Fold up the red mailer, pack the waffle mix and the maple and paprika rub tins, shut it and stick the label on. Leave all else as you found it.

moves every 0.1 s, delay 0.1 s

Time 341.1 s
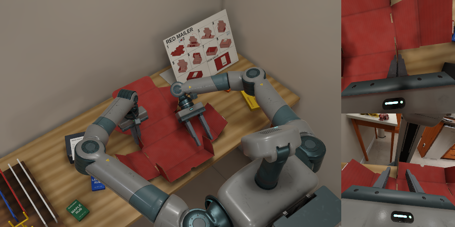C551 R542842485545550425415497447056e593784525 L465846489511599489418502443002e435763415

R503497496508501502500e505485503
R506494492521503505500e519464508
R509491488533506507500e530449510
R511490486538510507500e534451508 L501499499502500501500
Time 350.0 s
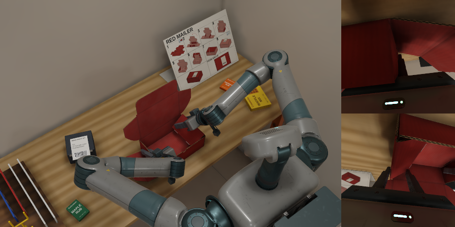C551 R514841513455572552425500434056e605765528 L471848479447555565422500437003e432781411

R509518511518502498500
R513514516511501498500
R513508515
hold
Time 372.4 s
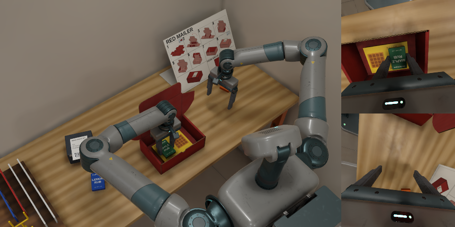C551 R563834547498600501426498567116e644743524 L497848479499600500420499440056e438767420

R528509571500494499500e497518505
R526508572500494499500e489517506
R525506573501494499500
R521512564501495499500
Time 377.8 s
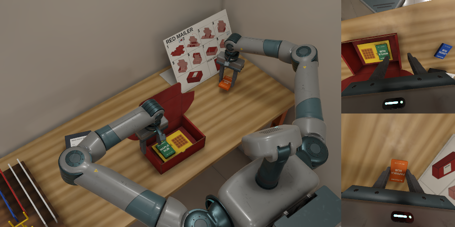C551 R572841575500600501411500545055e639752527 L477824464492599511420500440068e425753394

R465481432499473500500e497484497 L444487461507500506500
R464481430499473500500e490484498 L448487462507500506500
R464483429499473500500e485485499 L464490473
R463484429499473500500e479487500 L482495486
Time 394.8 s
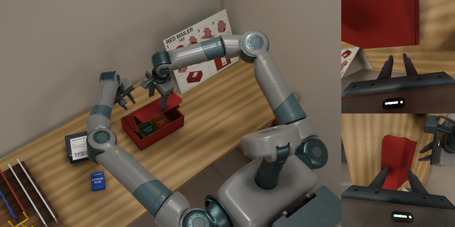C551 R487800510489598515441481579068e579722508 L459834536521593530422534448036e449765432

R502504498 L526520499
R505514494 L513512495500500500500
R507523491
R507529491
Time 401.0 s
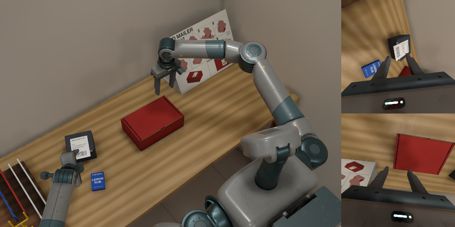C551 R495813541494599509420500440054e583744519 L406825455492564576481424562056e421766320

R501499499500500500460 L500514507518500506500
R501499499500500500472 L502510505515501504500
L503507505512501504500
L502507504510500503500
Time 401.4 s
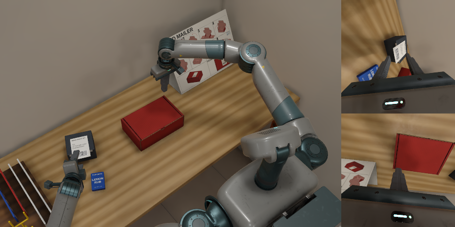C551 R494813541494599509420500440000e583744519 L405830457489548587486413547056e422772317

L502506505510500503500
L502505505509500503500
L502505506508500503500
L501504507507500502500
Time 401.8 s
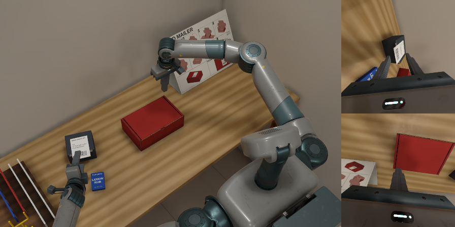C551 R494813541494599508420500440000e583744519 L406832459487538592489408537056e423780316

L501504508507500502500e502526504
L501504513508500502500e501528509
L501504516507500503500e502533511
L501503514505500502500e501525510
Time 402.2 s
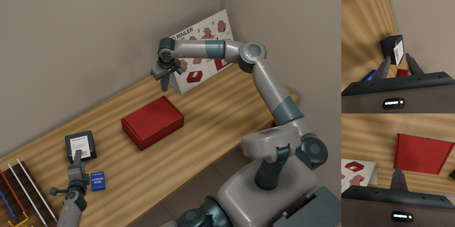C551 R494814541494599508420500440000e583744519 L406834463487529595491405528056e424789318

hold
hold
hold
hold
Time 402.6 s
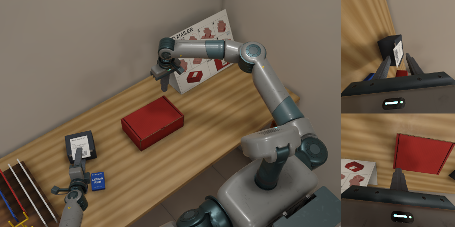C551 R494813541494599508420500440000e583744519 L406835465486527595492404526056e424792319

L501499499500500500460
L501499500500500500460
L501499500500500500465
hold
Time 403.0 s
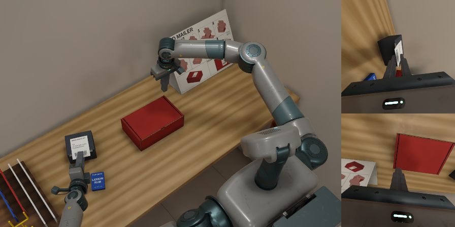C551 R494813541494599508420500440000e583744519 L406835465486527595492404526000e424792319

L502499499
hold
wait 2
L502498499500500500500
L502489498502500501500
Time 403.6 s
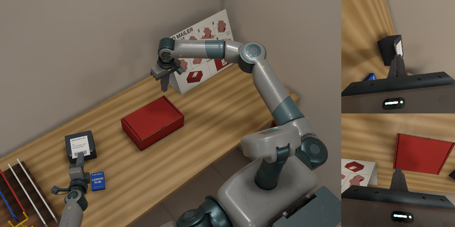C551 R494814541494599508420500440000e583744519 L406834465486527595492404526000e424793319

L502477497504500501500
L503464496
L503456495e498476493
L507453498499499500500e496471498
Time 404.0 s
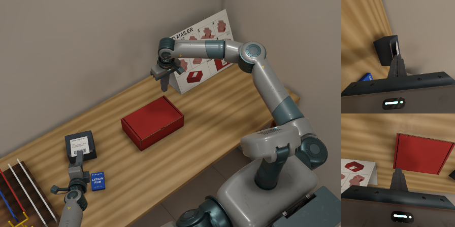C551 R494813541494599508420500440000e583744519 L406826464486524596493403523000e424788316

L513457502e496475500
L530470513498497500500e494491513
L546483524498495500500e492509528
L560494534499493499500e489523545
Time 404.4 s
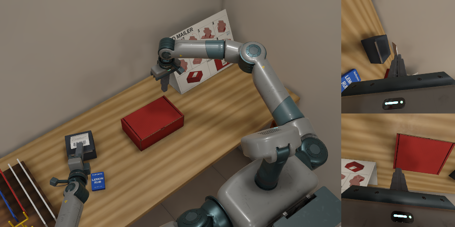C551 R495813541494599508420500440000e583744519 L412813466484526595492403525000e422784319

L565498539499492499500e489532559
L567498540500492500500e491535571
L567498540499492500500e496538581
L567499540499492500500e503539591
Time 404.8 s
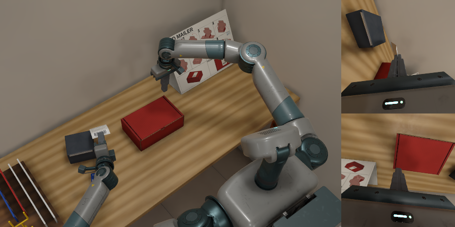C551 R494814541494599508420500440000e583744519 L435813480475527593489404525000e419795342

L566499540499492499500e511538597
L567500540499492499500e520536601
L567500539499492499500e530532603
L567500539499491500500e540530603
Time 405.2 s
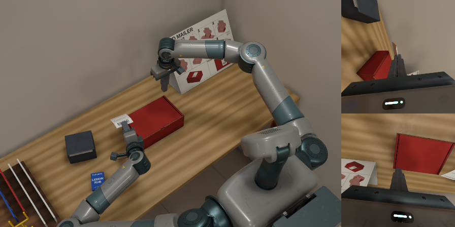C551 R494814541494599508420500440000e583744519 L458813494467529590486404525000e425808377

L567500540499491500500e549524601
L567500540499492500500e556519594
L565500538499492500500e559513585
L547499526499494500500
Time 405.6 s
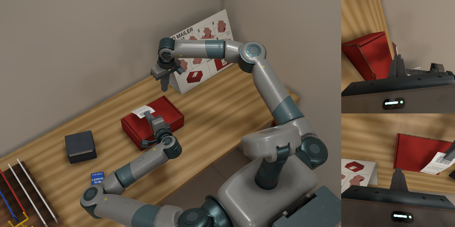C551 R495814541494599508420500440000e583744519 L481814509458530586483405525000e443815411

L525499512
L507499502
L500499499
hold
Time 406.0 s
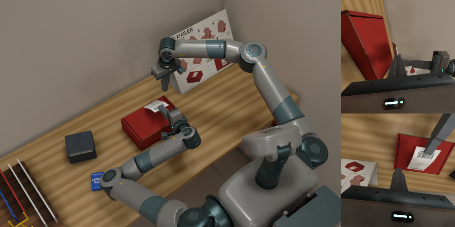C551 R495814541494599508420500440000e583744519 L490813514454531583482405525000e450816418

hold
hold
L500499499
L499499499
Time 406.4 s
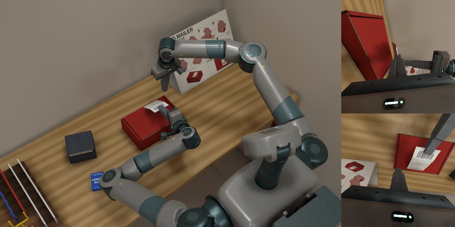C551 R495814541494599508420500440000e583744519 L490814514455531584482405525000e450816418

hold
hold
hold
R500499498 L500510499
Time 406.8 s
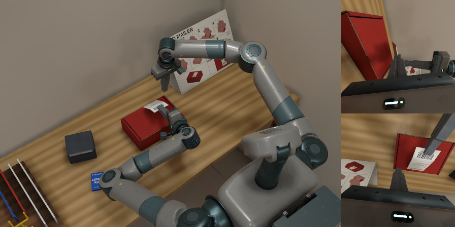C551 R495814541494599508420500440000e583744519 L490814514455531584482405525000e450816418

R498500497 L499520499
R489503491 L500524498
R479507485 L501520498
R469510478e468506486 L502515497
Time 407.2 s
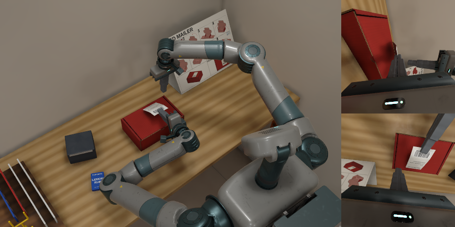C551 R491815539494599508420500440000e579745518 L490821514455531584482405525000e450820415

R465513475 L502513496
R468516476 L502512496
R474519480 L503512496
R485522488 L503512496
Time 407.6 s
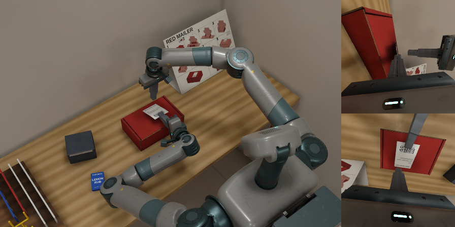C551 R480820531494599508420501440000e568747513 L490826513455531584482405525000e451823414

R493524494 L504512496
R499524498 L503510497
R501522499 L503508498
R501520499 L502504498
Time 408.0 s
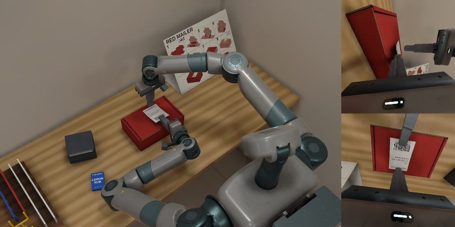C551 R478829530494599508420500440000e566752513 L491830512455531584482405525000e451826412

R501518499
R501512500 L501500499
hold
hold
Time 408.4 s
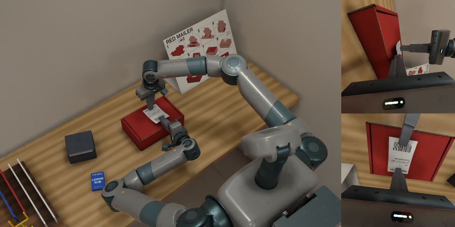C551 R478834530494599508420500440000e566755513 L491830512455531584482405525000e451826412

hold
L501497498500500500516
L502496497
L503494496e498496502
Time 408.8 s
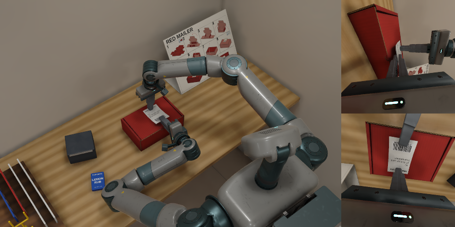C551 R478834529494599508420500440000e566755513 L491830511455531584482405525016e451826412

L505495493e499496502
L510496487499500499500
L516499479498500498500
L520507475497500498500
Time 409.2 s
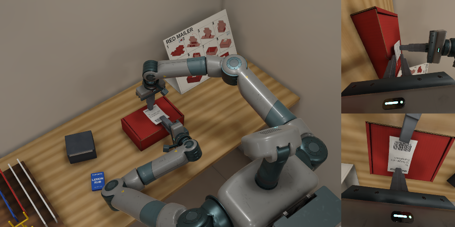C551 R478834529494599508420500440000e566755513 L494829507455532583481405526016e452826412

L517515478497500498500
L509522489497500498500
R502501498 L502528497496500498500
R506501492 L498520502
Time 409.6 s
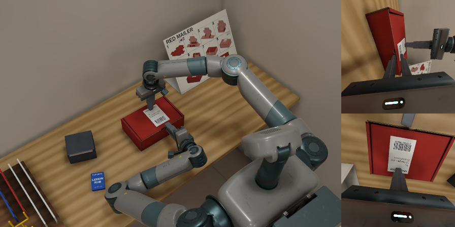C551 R478834530494599508420500440000e566755513 L498835502456536582479407529016e454831411

R511501485
R515501480 L500505500499500499500
R517501479
R517501478
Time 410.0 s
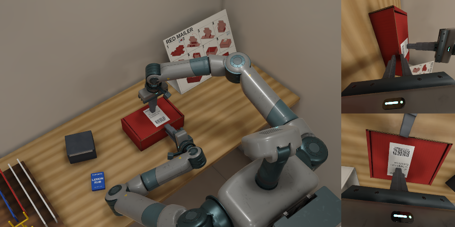C551 R482834524493599509420500440000e570753515 L498836503456535583478407528018e454831410

R517501479
R516501479
R516501479e511495504
R516501479e509494503
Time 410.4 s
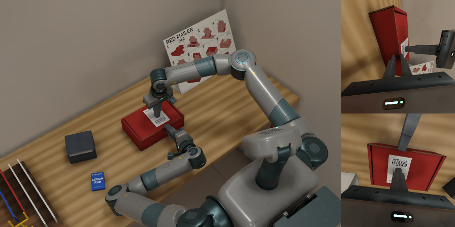C551 R487834517493599509420500440000e575751517 L498836503456535583479406528018e454831410

R516501479
R511501485
R506500492
hold
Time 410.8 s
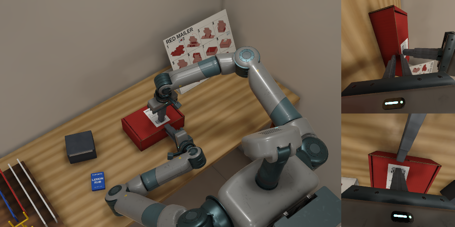C551 R491835512494599509420500440000e578749518 L498837503456535583478407528018e454831410

R501500499
hold
R501497500500500500540 L499503498497500499540
R502482500500500500540 L495496489494501496540
R504464501500500501540 L489484481492502492525e481484492
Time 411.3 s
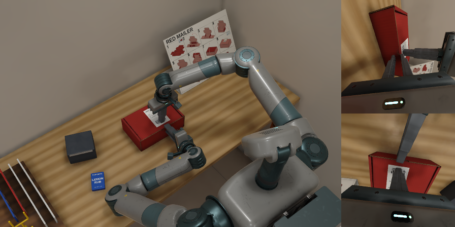C551 R492834512494599508420500440028e578749518 L498838503456537582478407530051e453831409

R511455506501500501520 L482476473492506488500
R520457512 L476474471493511486500
R526463518501500501500 L472474471496515485500
R528465522501500501500 L469473471497516485500
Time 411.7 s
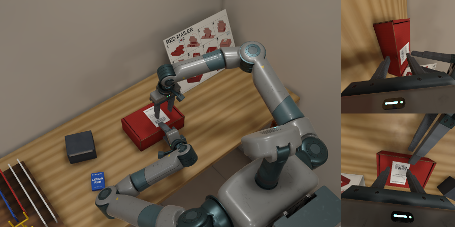C551 R496820514493599509420500440060e586741519 L491830494470550581468414541060e439822397

R529466523502500501500 L469474470498517484500
R528468521e528484503 L472473472498517485500
R520478515 L481480480499512489500
R511489507 L491489490
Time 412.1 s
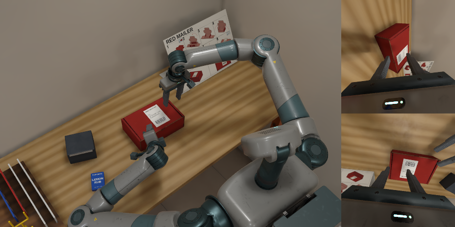C551 R505809522491599511420500440060e597735521 L480821484496556583463422550060e424808370

L499498497
hold
hold
L501499499
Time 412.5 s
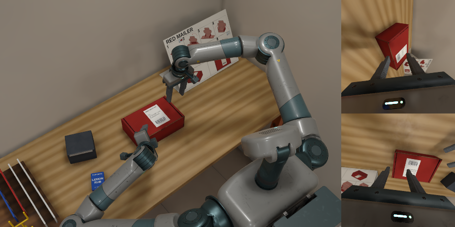C551 R507807524492599511420500440060e598735521 L478820483500556583462424552060e423807368

hold
L501499499
hold
L502499499
R501499499
hold
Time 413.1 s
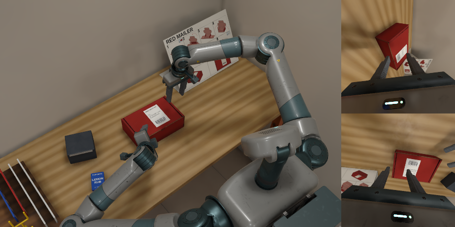C551 R507807523492599511420500440060e597735521 L478820483500556583462423552060e423807368

hold
hold
hold
hold
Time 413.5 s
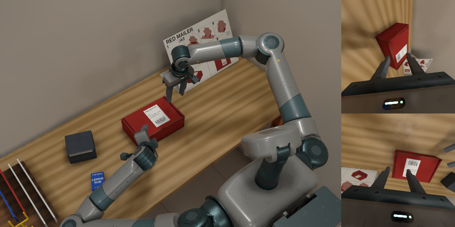C551 R507807523492599511420500440060e597735521 L479820483500556583462423552060e423807368

hold
hold
hold
hold
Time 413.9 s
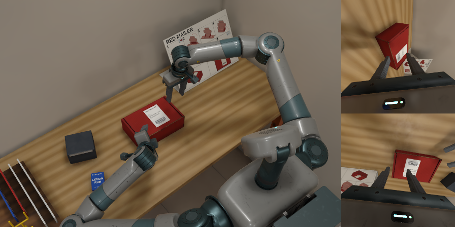C551 R507807523492599511420500440060e597735521 L479820483500556583462423552060e423807368

done
